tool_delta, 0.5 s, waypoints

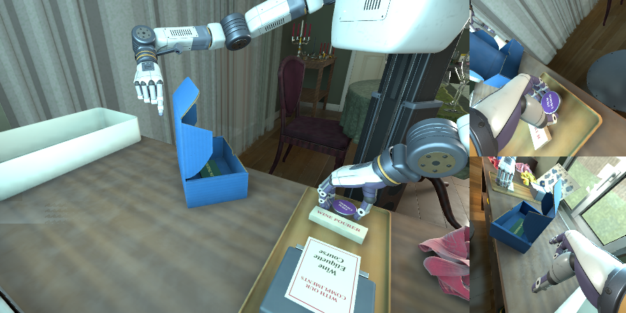R -221 216 706, 9 99 -12, 28 -14 -95, 69, tips 15 -11 124, 15 104 124, 6 44 74, -10 40 66, -21 39 59. L 254 351 422, 0 100 0, 64 0 -77, 47, tips 15 -18 124, 21 -81 125, 4 -79 125, -12 -76 122, -28 -78 109. Camera 1099, 1 47 88, 100 -2 0

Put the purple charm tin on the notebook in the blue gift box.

R500500500500500500499t500500500i500500500m500500500r500500500l500500500 L499489458500500500485t500490499i500508499m500503499r500502500l500501500
